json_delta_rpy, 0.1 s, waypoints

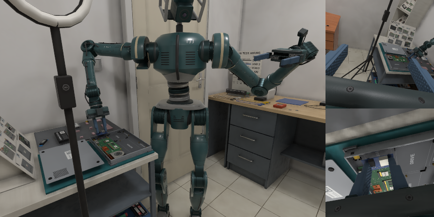R 249 -398 861, 24 25 -94, -73 68 -1, 32. L 307 372 1216, 51 -85 -15, -84 -53 11, 110. Base. Camera 1094 90 1234, -95 -17 -27, -17 99 -2

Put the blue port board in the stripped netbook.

{"right": {"position": {"x": 0.2, "y": -0.2, "z": 0.5}, "rotation": {"roll": 0.0, "pitch": 0.0, "yaw": -0.2}, "grip": 0.20}, "left": {"position": {"x": 0.2, "y": 0.1, "z": -0.4}}, "base": {"forward": -0.2, "left": 0.8, "turn_left": 0.0}}
